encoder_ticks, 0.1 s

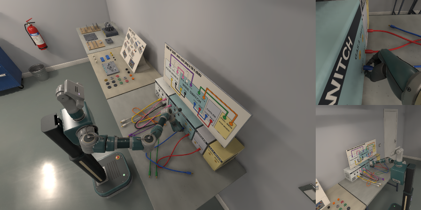R joints 79 26 -91 65 -138 89 -18, 730 -215 899, 60 0 -80, -23 -96 -17, 5, tips 12 35 123, 15 65 126, 6 45 62, -10 43 56, -22 42 51. Torso joints 682. Base. Camera 221 -700 1979, 32 57 -76, 88 -48 1
2945,2343,1016,2792,475,3065,1848,5,12,35,123,15,65,126,6,45,62,-10,43,56,-22,42,51,682,0,0,2048

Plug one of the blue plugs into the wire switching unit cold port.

2951,2358,1018,2822,479,3081,1853,13,13,26,123,15,71,125,6,45,64,-10,42,58,-22,41,52,682,0,0,2048
